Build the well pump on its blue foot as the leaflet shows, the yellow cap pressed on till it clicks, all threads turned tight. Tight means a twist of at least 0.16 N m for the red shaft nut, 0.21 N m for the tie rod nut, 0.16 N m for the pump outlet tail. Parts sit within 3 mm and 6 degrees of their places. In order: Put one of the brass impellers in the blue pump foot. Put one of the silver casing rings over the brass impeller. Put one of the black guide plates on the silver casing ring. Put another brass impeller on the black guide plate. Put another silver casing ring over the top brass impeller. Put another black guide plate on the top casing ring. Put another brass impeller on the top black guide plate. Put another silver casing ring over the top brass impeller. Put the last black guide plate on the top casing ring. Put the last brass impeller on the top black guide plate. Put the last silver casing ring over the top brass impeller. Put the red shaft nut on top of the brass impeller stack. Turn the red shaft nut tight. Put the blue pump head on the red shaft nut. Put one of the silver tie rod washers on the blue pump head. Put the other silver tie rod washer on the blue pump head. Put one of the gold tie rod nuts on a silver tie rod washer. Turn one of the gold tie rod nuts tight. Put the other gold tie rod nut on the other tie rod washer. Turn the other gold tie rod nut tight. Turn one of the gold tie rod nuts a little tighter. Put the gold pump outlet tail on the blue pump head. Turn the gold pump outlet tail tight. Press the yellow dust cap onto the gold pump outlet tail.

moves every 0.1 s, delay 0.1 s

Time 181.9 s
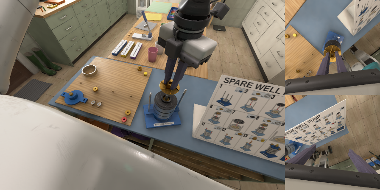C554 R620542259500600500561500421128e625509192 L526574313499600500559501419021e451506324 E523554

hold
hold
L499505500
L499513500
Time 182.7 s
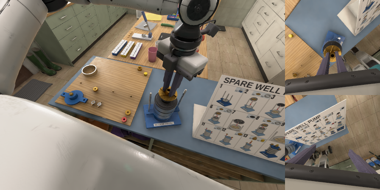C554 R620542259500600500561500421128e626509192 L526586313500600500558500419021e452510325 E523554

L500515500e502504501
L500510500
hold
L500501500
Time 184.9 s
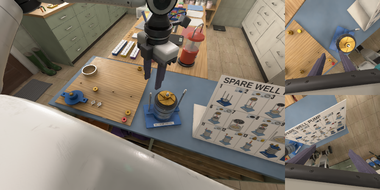C554 R620542259500600500561500421128e626509192 L509584326500600500558500419065e434512326 E523554

L460514532501500501535
L461514533e470509493
L462514534e472508492
L462514535e477510493
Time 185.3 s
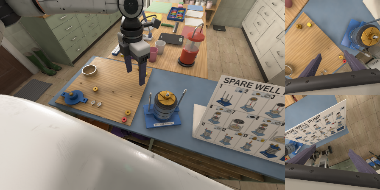C554 R620542259500600500561500421128e626509192 L491591341500600500558500419098e418518324 E523554

L462515534e480509493
L463515535
L464514535
L463514535
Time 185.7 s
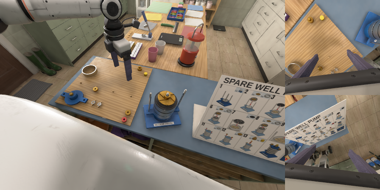C554 R620542259500600500561500421128e626509192 L475597356500600500558500419112e409522321 E523554

L461514534
L460514532
L459514530e494504497
L458514529
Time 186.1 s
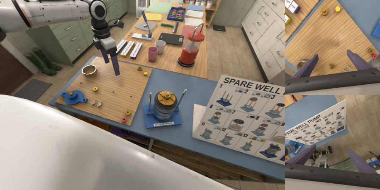C554 R620542259500600500561500421128e626509192 L458604371500600500558500419112e405527319 E523554

L457513527
L456515525
L455515525
L455514524
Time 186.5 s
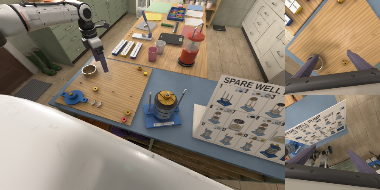C554 R620542259500600500561500421128e626509192 L439610384500600500558500419112e403530319 E523554

L457513521
L460512518
L467510514e511506508
L478506510
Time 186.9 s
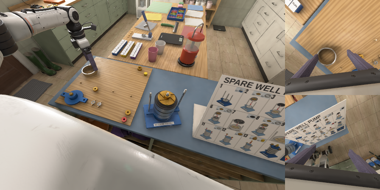C554 R620542259500600500561500421128e626509192 L420616393500600500558500419112e406535321 E523554

L488503506
hold
hold
hold
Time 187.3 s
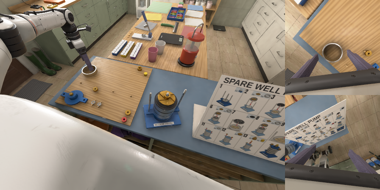C554 R620542259500600500561500421128e626509192 L414618396500600500558500419112e409536322 E523554

hold
L498506499
L495514497
L495521497
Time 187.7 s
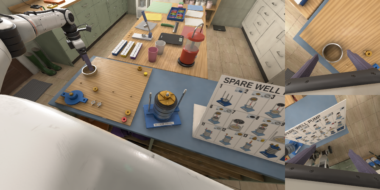C554 R620542259500600500561500421128e625509192 L414619396500600500558501419112e409537322 E523554

L498524499
L500520500
L500512500
L499505500
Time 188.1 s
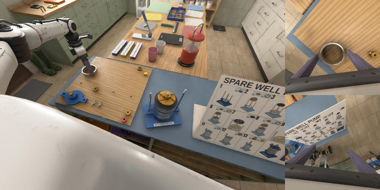C554 R620542259500600500561500421128e626509192 L412628395500600500558500419112e410541322 E523554

hold
hold
L501500500500500500474
hold
L500500500
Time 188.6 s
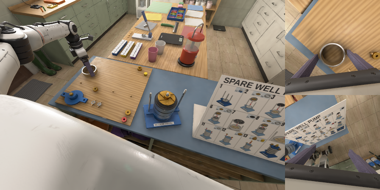C554 R620542259500600500561500421128e626509192 L412629395500600500558500419112e410542322 E523554

hold
hold
hold
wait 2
L500493500
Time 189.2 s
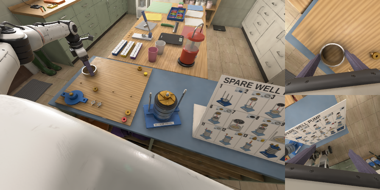C554 R620542259500600500561500421128e626509192 L412629395500600500558500419096e410542322 E523554

L500485500
L502471499
L506461496499500499500
L516463489e483478492
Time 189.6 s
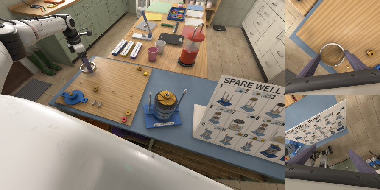C555 R620542259500600500561500421128e626509192 L413621394500600500558500419096e408539321 E523554

L529472480500500500500e479481488
L538479473e479485486
L542482470e485489489
L544482470e492490494
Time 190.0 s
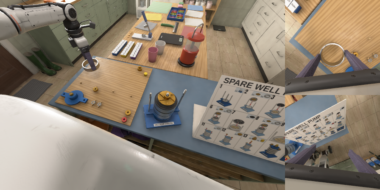C554 R620543259500600500561500421128e626509192 L426609385499600501558501419096e399531316 E523554

L544482469e496493497
L544481470e499491498
L544480470
L544479470
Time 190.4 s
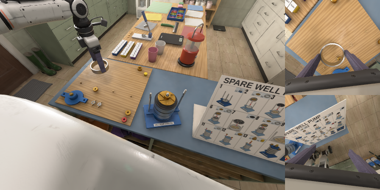C554 R620542259500600500561500421128e626509192 L444601372500600501558501419096e397527314 E523554

L543478471
L542477471
L543476471
L542477470e518486509
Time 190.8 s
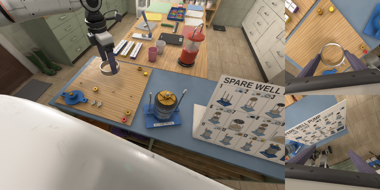C554 R620542259500600500561500421128e626509192 L463592359500600500558501419096e400523316 E523554

L542477471e521483509
L542479471e524486510
L543481470e527487510
L544483470e529485509
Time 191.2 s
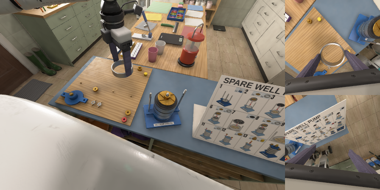C554 R620543259500600500561500421128e626509192 L481583345499600500558500419096e409517320 E523554

L544486470e533486509
L545488469e536487508
L545490469e538488506
L545493469e540489504
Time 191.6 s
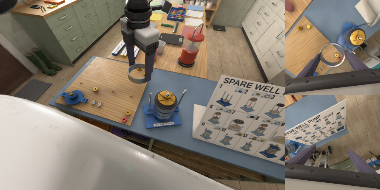C554 R620543259500600500561500421128e626509192 L501577332499600500558500419096e424511324 E523554

L545494469e542490502
L542496471e541492500
L538498474e537495499
L528499481e527497498
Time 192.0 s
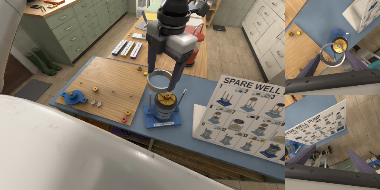C554 R620542259500600500561500421128e625509192 L519575318499600500558500419096e443507324 E523554

L517500488
L507500495
hold
hold
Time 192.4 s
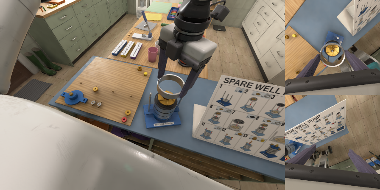C554 R620542259500600500561500421128e625509192 L526575314500600500558500419096e452506324 E523554

hold
hold
L499505500
L499513500
L500525500
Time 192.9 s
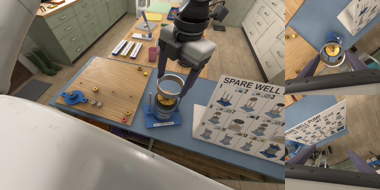C554 R620542259500600500561500421128e626509192 L526576314500600500558500419096e451506324 E523554

L500532499
L500529499
L500522500e502508502
L500515500e501504501
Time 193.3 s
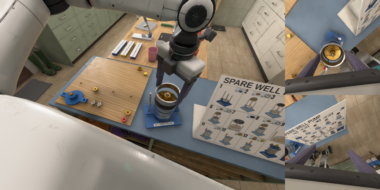C554 R620542259500600500561500421128e625509192 L526589314500600500558500419096e452512326 E523554

L500510500e501503501
hold
hold
L500499500
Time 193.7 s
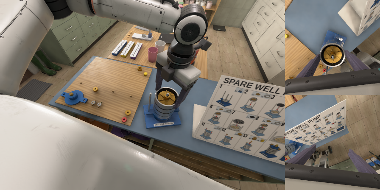C554 R620543259500600500561500421128e626509192 L526594314500600500558500419096e453514326 E523554

hold
L500500500500500500514
hold
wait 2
L500499500
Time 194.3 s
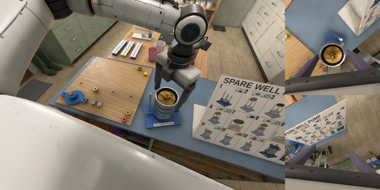C554 R620543259500600500561500421128e626509192 L526594314500600500558500419110e453514326 E523554

L500494500
L500486500
L499475500
L500467500
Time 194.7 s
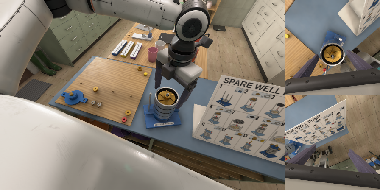C554 R620543259500600500561500421128e626509192 L526591314500600500558500419110e452513326 E523554

L500471500
L500481500
L500491500
hold
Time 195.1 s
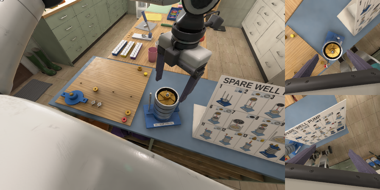C554 R620543259500600500561500421128e626509192 L526579314500600500558500419110e451508325 E523554

hold
hold
B500500505
B500500519
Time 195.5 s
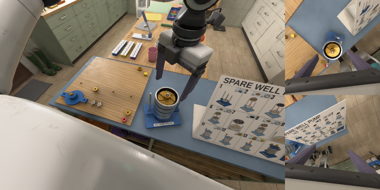C554 R620543259500600500561500421128e626509192 L526579314500600500558500419110e452508325 E523554

B500500536
R499500502 B500500544
L498500501 B500500539
L499500500 B500500523
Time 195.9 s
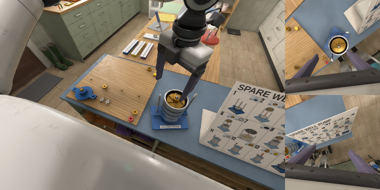C555 R620543259500600500561500421128e625509190 L526579314500600500558500419110e453508325 E523554

R501500498 L501500499
hold
hold
L500500500
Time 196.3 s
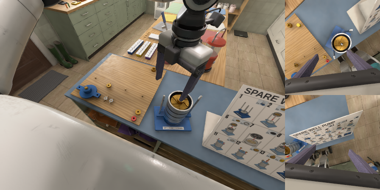C554 R620543259500600500561500421128e625509192 L526579314500600500558500419110e451508325 E523554

hold
hold
L499500499500500500460
L495500497500498500460
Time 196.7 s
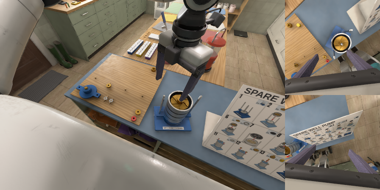C554 R620543259500600500561500421128e626509192 L526579314500600500558500419110e451508325 E523554

L489500494500496500460
L479503489500492500460
L469509486500489500460
L464520487500487500500
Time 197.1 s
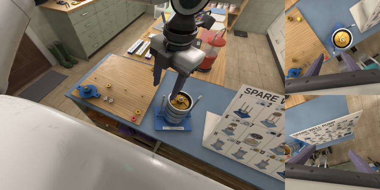C554 R620543259500600500561500421128e625509192 L519580310500600500565500424070e447508325 E523554

L465531490500485500500
L467538494499484501500e473513502
L470541498499485501500e477514501
L473543501500485500500
